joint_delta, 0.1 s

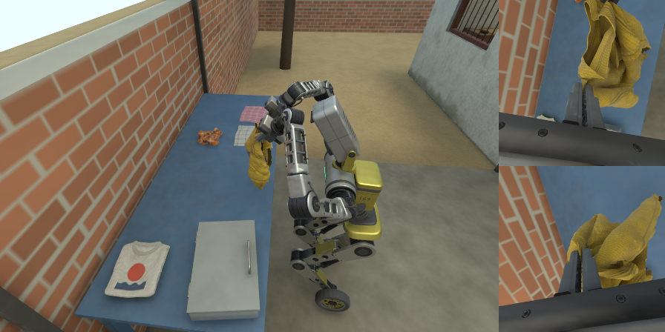R joints 157 19 -105 84 -63 85 147, 421 -43 413, 64 6 -77, -76 -7 -64, 4. L joints 137 38 -74 91 109 -92 -29, 408 106 434, 59 -37 -72, -79 -7 -61, 2. Torso joints 240. Base. Camera 264 947 1013, 17 -74 -65, -98 -21 -1

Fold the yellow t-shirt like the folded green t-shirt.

R500500500500500500501496 L500500500500500500500501 B500500500
